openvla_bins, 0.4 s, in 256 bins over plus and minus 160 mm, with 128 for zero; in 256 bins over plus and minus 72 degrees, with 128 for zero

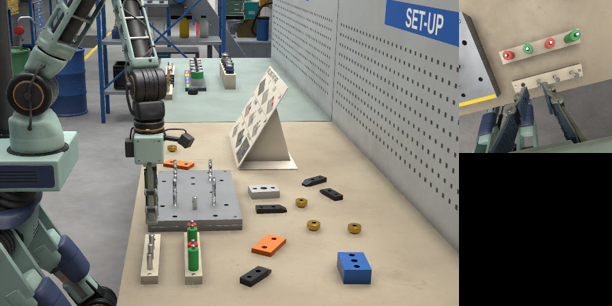R -170 127 1374, -1 95 30, 8 30 -95, 32. Base. Camera 630, 1 -96 -29

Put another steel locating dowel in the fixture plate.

126 133 125 128 128 128 59 128 128 128
